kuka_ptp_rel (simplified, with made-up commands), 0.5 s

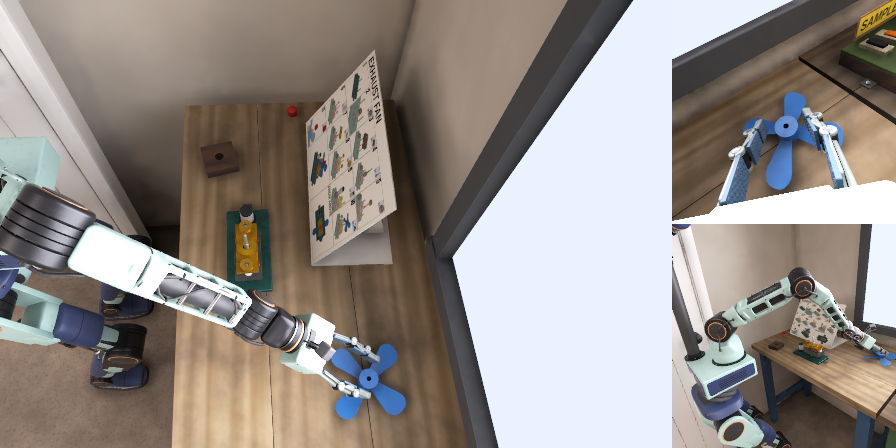R joints 44 61 22 84 13 -17 146, 728 -361 58, 74 -31 -60, -39 -92 0, 60. Torso joints 355. Base. Camera 568 -545 1058, 12 46 -88, 99 -11 8

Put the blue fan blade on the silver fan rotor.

PTP_REL {A1 0.01, A2 2.08, A3 0.25, A4 -1.68, A5 -0.45, A6 -0.27, A7 -0.36}
